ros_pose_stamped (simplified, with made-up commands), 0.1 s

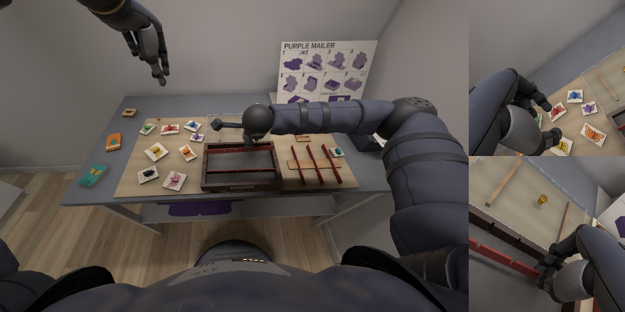R 482 -82 74, -9 -5 -99, 99 -12 -9, 0, tips 15 40 124, 23 52 125, 7 53 125, -10 43 56, -22 42 51. L 481 129 347, 0 0 -100, -100 0 0, 14, tips 15 -26 124, 15 -66 126, 6 -44 74, -10 -40 66, -21 -39 60. Base. Camera 123 -4 523, 58 -4 -81, -6 -100 0
right_pose: {position: {x: 0.4824, y: -0.0820, z: 0.0739}, orientation: {x: -0.746, y: -0.664, z: 0.051, w: 0.014}}
right_gripper: {position: 0.0000}
right_thumb: {thumb_x: 0.0146, thumb_y: 0.0396, thumb_z: 0.1238}
right_index: {index_x: 0.0234, index_y: 0.0518, index_z: 0.1254}
right_middle: {middle_x: 0.0072, middle_y: 0.0533, middle_z: 0.1251}
right_ring: {ring_x: -0.0101, ring_y: 0.0433, ring_z: 0.0556}
right_little: {little_x: -0.0219, little_y: 0.0416, little_z: 0.0511}
left_pose: {position: {x: 0.4810, y: 0.1293, z: 0.3475}, orientation: {x: 0.707, y: -0.707, z: 0.000, w: 0.000}}
left_gripper: {position: 0.0139}
left_thumb: {thumb_x: 0.0148, thumb_y: -0.0262, thumb_z: 0.1241}
left_index: {index_x: 0.0155, index_y: -0.0664, index_z: 0.1256}
left_middle: {middle_x: 0.0062, middle_y: -0.0438, middle_z: 0.0742}
left_ring: {ring_x: -0.0097, ring_y: -0.0402, ring_z: 0.0659}
left_little: {little_x: -0.0211, little_y: -0.0394, little_z: 0.0597}
base: {forward: 0.0000, left: 0.0000, turn_left: 0.000}

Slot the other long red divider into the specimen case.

right_pose: {position: {x: 0.4784, y: -0.0816, z: 0.0704}, orientation: {x: -0.733, y: -0.678, z: 0.043, w: 0.021}}
right_thumb: {thumb_x: 0.0169, thumb_y: 0.0553, thumb_z: 0.1171}
right_index: {index_x: 0.0219, index_y: 0.0448, index_z: 0.1221}
right_middle: {middle_x: 0.0060, middle_y: 0.0451, middle_z: 0.1210}
right_ring: {ring_x: -0.0102, ring_y: 0.0436, ring_z: 0.0554}
right_little: {little_x: -0.0212, little_y: 0.0407, little_z: 0.0518}
left_pose: {position: {x: 0.4807, y: 0.1289, z: 0.3476}, orientation: {x: 0.707, y: -0.707, z: 0.000, w: 0.000}}
left_gripper: {position: 0.0141}
left_thumb: {thumb_x: 0.0148, thumb_y: -0.0261, thumb_z: 0.1241}
left_index: {index_x: 0.0153, index_y: -0.0668, index_z: 0.1256}
left_middle: {middle_x: 0.0061, middle_y: -0.0437, middle_z: 0.0742}
left_ring: {ring_x: -0.0098, ring_y: -0.0397, ring_z: 0.0658}
left_little: {little_x: -0.0205, little_y: -0.0394, little_z: 0.0592}
